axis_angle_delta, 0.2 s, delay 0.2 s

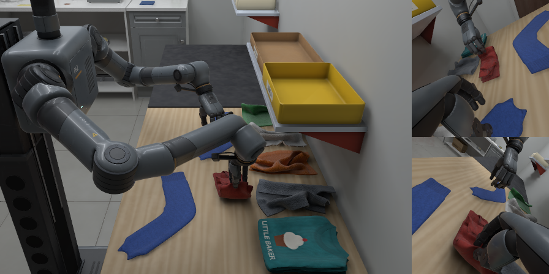R 583 -146 69, 0 -7 -100, -3 100 -7, 0, tips 17 42 122, 25 59 125, 6 58 125, -13 53 121. L 511 143 92, 0 0 -100, -57 82 0, 36, tips 17 -21 123, 26 -73 125, 6 -73 124, -15 -74 121. Base. Camera 476 -1062 782, 1 86 -51, 100 -1 0

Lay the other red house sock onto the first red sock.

right position: -0.3 3.0 1.7; rotation: -0.89 -0.08 0.45 9.5; gripper: 0.0; thumb: 0.5 3.2 -1.8; index: -0.2 -2.2 -1.0; middle: 0.0 -1.2 -0.5; ring: 0.0 -0.2 0.0
left position: -0.4 1.8 0.3; rotation: -0.01 0.00 1.00 11.7; gripper: 3.5; thumb: 0.0 0.0 0.0; index: 0.0 0.0 0.0; middle: 0.0 0.0 0.0; ring: 0.0 0.0 0.0
